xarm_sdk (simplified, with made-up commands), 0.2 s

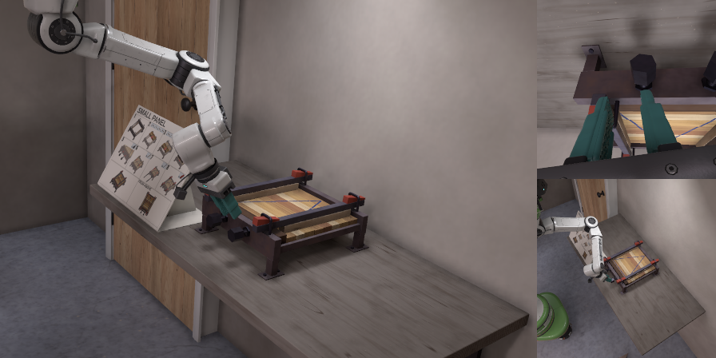R 633 -369 167, 51 -12 -85, -3 99 -16, 31. Base. Camera -303 -1604 842, 61 71 -35, 78 -62 8
arm.set_servo_cartesian([633.1, -368.9, 166.7, -169.4, 30.3, -173.1])
arm.set_gripper_position(282)
base.move(0.0, 0.0, 0.0)

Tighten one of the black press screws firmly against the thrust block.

arm.set_servo_cartesian([623.7, -349.5, 136.0, -161.1, 42.6, -166.3])
arm.set_gripper_position(393)
base.move(0.2, 0.0, 0.0)
